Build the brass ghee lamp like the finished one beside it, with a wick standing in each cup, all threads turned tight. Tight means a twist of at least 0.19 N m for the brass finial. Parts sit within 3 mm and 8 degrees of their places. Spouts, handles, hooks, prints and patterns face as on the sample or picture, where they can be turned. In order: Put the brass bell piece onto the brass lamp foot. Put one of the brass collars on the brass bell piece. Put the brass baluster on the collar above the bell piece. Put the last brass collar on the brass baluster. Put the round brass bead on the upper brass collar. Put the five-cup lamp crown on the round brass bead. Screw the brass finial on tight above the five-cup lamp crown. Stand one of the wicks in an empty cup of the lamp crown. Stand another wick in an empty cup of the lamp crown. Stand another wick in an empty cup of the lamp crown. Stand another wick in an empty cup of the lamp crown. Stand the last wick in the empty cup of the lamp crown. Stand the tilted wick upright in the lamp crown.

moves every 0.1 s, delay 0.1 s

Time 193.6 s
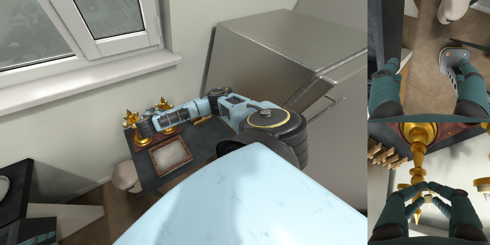C555 R462632358499558581400500498000t519491628i519506627m481514630r481484631e535585333 L378639217500600500574500568112t519566631i519434631m481434631r481566631e410578147 E457555

hold
hold
R502502501
R502505503500500499500
R502507503
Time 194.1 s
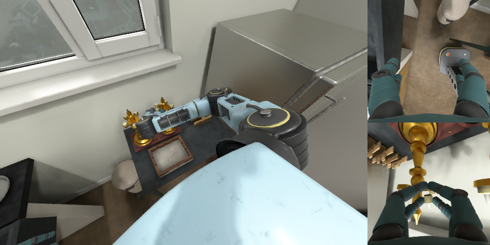C555 R462633358499558582400500498000t519491628i519506627m481514630r481484631e535585333 L378639217500600500574500568112t519566631i519434631m481434631r481566631e410578147 E457555

R501508503
R501508501
R501507500
Rt500497501i500503501m500493497r500507497
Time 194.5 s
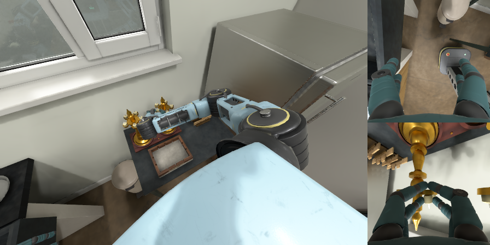C555 R462635359499558582400501499000t519491628i519506627m481514630r481484631e535586332 L378639217500600500574500568112t519566631i519434631m481434631r481566631e410578147 E457555

Rt500491502i500511503m500502499r500500499
Rt500487503i500516504m500507501r500494501
Rm500508501r500494501
Rr500494501
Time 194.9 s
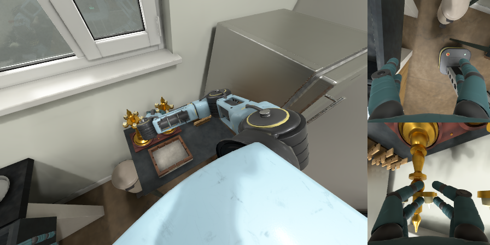C555 R462636359499558582400501498019t519481631i519517630m481518631r481481631e535586332 L378639217500600500574500568112t519566631i519434631m481434631r481566631e410578147 E457555

Rm500503500
Rr500499500
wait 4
R501497496501500501500
R502494490
